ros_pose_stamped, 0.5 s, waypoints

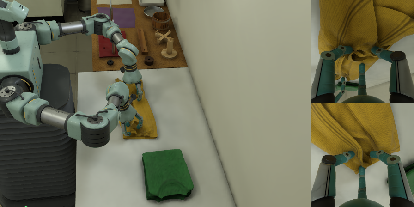R 497 -170 826, 26 0 -97, 48 -87 13, 43, tips 0 -30 147, 26 15 147, -26 15 146. L 534 34 831, 12 -24 -96, 56 82 -13, 54, tips 0 35 147, 31 -18 146, -30 -18 147. Base. Camera 380 -1160 1995, 15 69 -71, 99 -15 6
right_pose: {position: {x: 0.4969, y: -0.1695, z: 0.8260}, orientation: {x: 0.958, y: 0.255, z: 0.125, w: 0.036}}
right_gripper: {position: 0.0435}
right_thumb: {thumb_x: 0.0000, thumb_y: -0.0299, thumb_z: 0.1466}
right_index: {index_x: 0.0255, index_y: 0.0151, index_z: 0.1468}
right_middle: {middle_x: -0.0257, middle_y: 0.0148, middle_z: 0.1464}
left_pose: {position: {x: 0.5344, y: 0.0345, z: 0.8312}, orientation: {x: 0.284, y: 0.949, z: -0.096, w: 0.092}}
left_gripper: {position: 0.0541}
left_thumb: {thumb_x: 0.0000, thumb_y: 0.0347, thumb_z: 0.1467}
left_index: {index_x: 0.0307, index_y: -0.0176, index_z: 0.1463}
left_middle: {middle_x: -0.0304, middle_y: -0.0176, middle_z: 0.1466}
base: {forward: 0.0000, left: 0.0000, turn_left: 0.000}

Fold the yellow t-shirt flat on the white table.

right_pose: {position: {x: 0.5000, y: -0.1694, z: 0.8213}, orientation: {x: 0.958, y: 0.254, z: 0.125, w: 0.036}}
right_gripper: {position: 0.0431}
right_thumb: {thumb_x: 0.0000, thumb_y: -0.0293, thumb_z: 0.1466}
right_index: {index_x: 0.0256, index_y: 0.0152, index_z: 0.1468}
right_middle: {middle_x: -0.0258, middle_y: 0.0148, middle_z: 0.1463}
left_pose: {position: {x: 0.5368, y: 0.0284, z: 0.8244}, orientation: {x: 0.284, y: 0.949, z: -0.097, w: 0.093}}
left_gripper: {position: 0.0538}
left_thumb: {thumb_x: 0.0000, thumb_y: 0.0346, thumb_z: 0.1466}
left_index: {index_x: 0.0307, index_y: -0.0178, index_z: 0.1463}
left_middle: {middle_x: -0.0305, middle_y: -0.0175, middle_z: 0.1465}
